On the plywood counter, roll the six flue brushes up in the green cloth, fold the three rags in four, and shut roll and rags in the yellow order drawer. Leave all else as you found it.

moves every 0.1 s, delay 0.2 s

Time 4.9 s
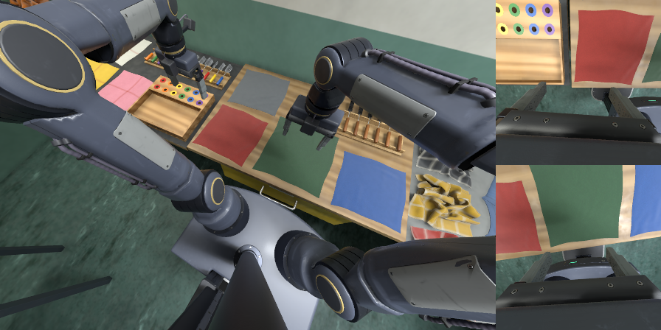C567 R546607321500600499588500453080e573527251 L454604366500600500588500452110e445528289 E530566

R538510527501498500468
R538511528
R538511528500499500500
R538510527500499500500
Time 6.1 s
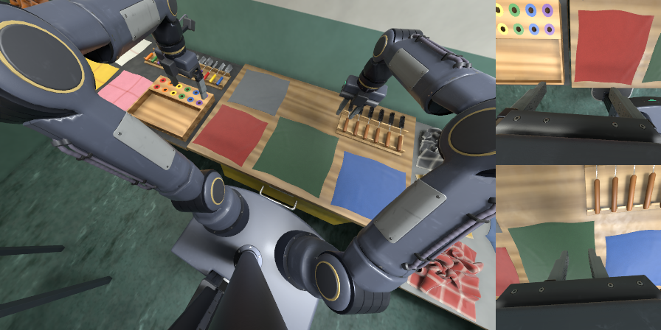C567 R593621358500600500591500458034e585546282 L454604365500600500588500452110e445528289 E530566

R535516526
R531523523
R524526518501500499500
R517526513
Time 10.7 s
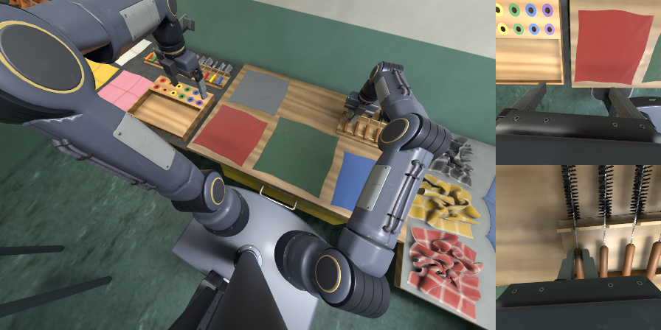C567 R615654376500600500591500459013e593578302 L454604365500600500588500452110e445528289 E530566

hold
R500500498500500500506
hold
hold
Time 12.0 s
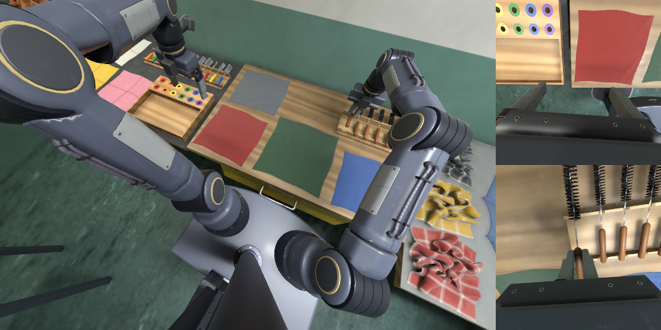C567 R610641372500600500586500449013e590567297 L454604365500600500588500452110e445528289 E530566

R474501483500518500500
R473501483500519500500
R473501484500519501500
R474501484500518501500
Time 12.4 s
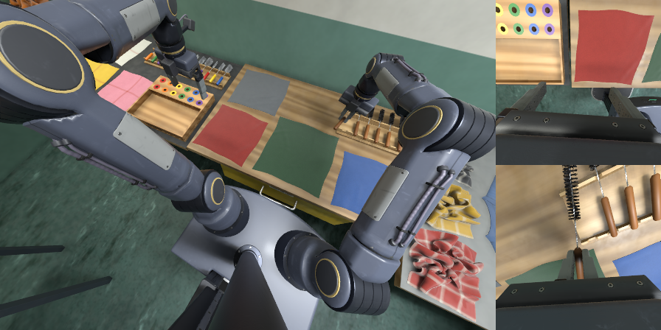C567 R599642365500600500569500428013e585557292 L454604365500600500588500452110e445528289 E530566

R474501484500518500500
R473501483500519500500
R473501483500519500500
R474501483500519500500
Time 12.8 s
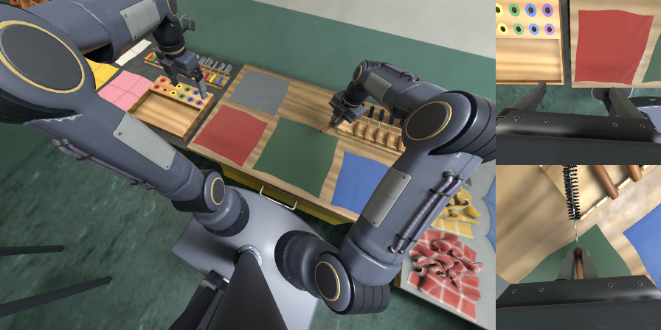C567 R587642359500600500547500412013e579550288 L454604365500600500588500452110e445528289 E530566

R473501484500519500500
R474502484500518500500
R474502483500518500500
R474501483500519500500
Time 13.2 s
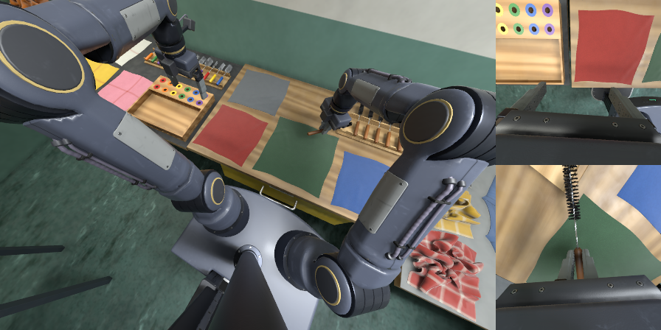C567 R576643352500600500521500402013e572544285 L454604365500600500588500452110e445528289 E530566

R473501483500519500500
R473501484500519500500
R473501484500519500500
R473501484500519500500
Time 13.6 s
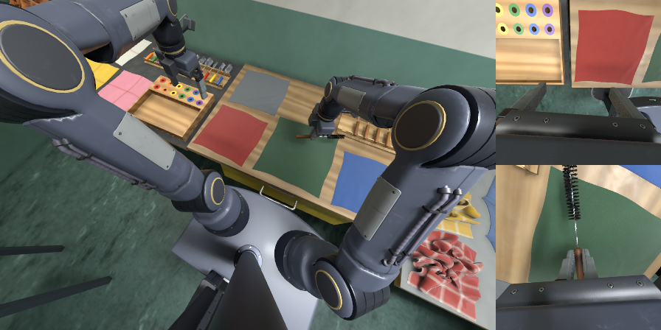C567 R565644345500600500494500400013e564540281 L454604365500600500588500452110e445528289 E530566

R474502484500519500500
R477504485500518501500
R481507487500517501500
R486515490500511500500
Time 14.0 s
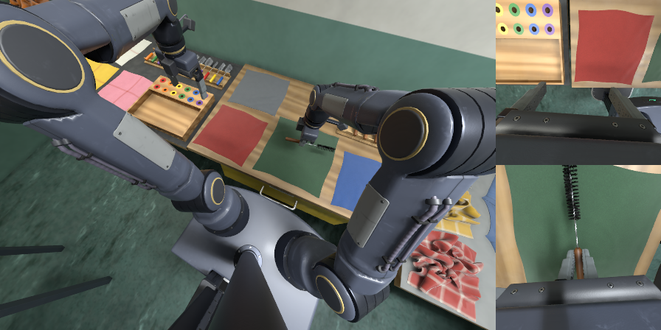C567 R554645339500600500467500406013e556538278 L454604365500600500588500452110e445528289 E530566

R489523493500505500500
R494524495
R498520497
R500513499
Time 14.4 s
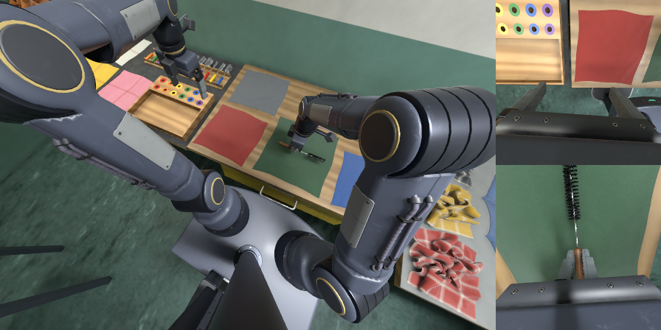C567 R550654336500600499457500410013e552540280 L454604365500600500588500452110e445528289 E530566

R500508499
R500503499
hold
hold
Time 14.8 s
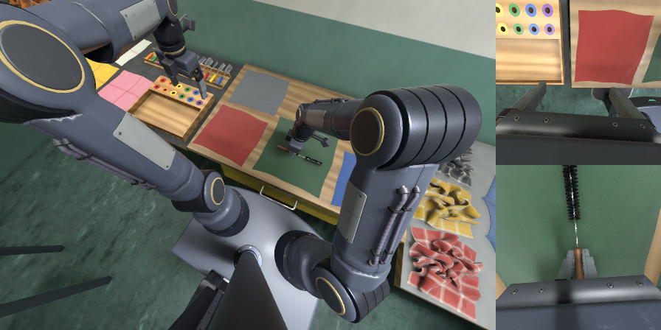C567 R549658336500600500457500410013e551542283 L454604365500600500588500452110e445528289 E530566

hold
R501499499500500500519
hold
hold
R500499499
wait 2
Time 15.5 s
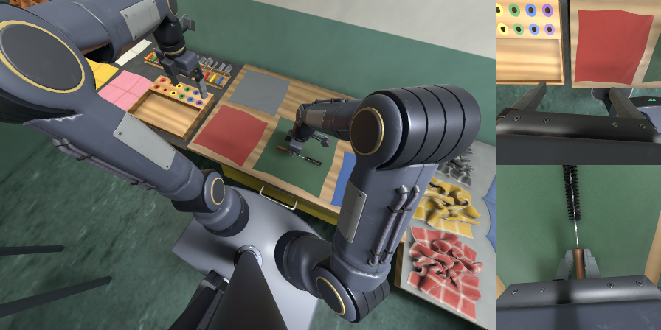C567 R550658336500600500457500410032e551542283 L454604365500600500588500452110e445528289 E530566

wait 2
R500494499
R500487499
R501480499
R503476500
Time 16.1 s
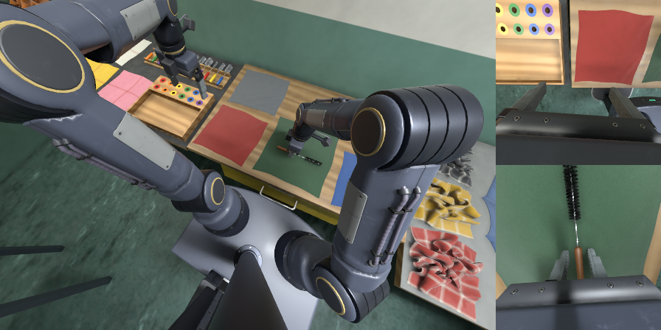C567 R549655336500600500457500410032e551541281 L454604365500600500588500452110e445528289 E530566

R509477503500496500500
R516481506500491500500
R523488508500486500500
R528494511500483500500
